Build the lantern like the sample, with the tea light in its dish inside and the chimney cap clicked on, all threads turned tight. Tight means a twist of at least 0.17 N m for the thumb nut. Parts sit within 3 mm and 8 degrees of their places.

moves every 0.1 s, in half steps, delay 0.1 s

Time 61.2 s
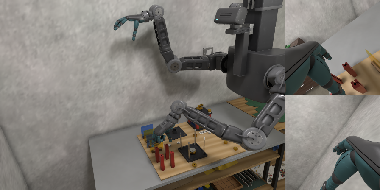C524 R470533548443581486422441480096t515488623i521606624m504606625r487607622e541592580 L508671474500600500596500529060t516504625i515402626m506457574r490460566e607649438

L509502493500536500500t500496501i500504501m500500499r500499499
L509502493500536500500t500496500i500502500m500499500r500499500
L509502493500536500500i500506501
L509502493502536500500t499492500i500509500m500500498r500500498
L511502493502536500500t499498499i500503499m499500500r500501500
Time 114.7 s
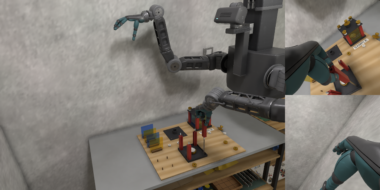C524 R470532548443581487422441480096t515488623i521606624m504606625r487607622e541592580 L567650484500600500531500405005t515467624i516440625m507455562r490457556e632595395

hold
hold
hold
L500498500502500500500
hold
L500502500502500500500
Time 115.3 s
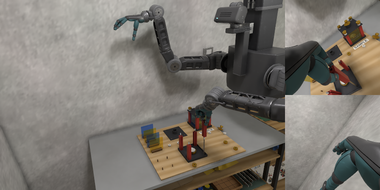C524 R470533548443581487422441480096t515488623i521606624m504606625r487607622e540592580 L567650484500600501531501405005t515467624i516440625m507455562r490457556e632595395

L500506500502500502500
L500510500
L500512502
L500512502
L500510500
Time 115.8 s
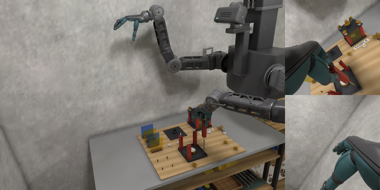C524 R470533548443581486422441480096t515488623i521606624m504606625r487607622e540592580 L567652485499600502531502405005t515467624i516440625m507455562r490457556e633596395

L500508498
L502508498
hold
Lt503482494
hold
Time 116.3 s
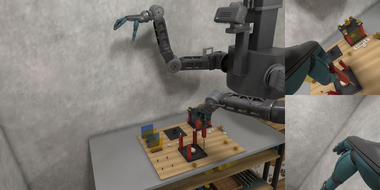C524 R470533548443581486422441480096t515488623i521606624m504606625r487607622e540592580 L566652485499600502531502405005t516467624i516440625m507455562r490457556e633596395

hold
L502502500
L502494500
L502488500
L500484500
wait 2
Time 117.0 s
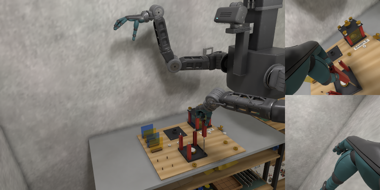C524 R470533548443581486422441480096t515488623i521606624m504606625r487607622e540592580 L567650485499600502531502405005t516467624i516440625m507455562r490457556e633596395

hold
hold
L500500498500502500500
L500500498502504500500
L500500500502504500500
L500506500500504500500
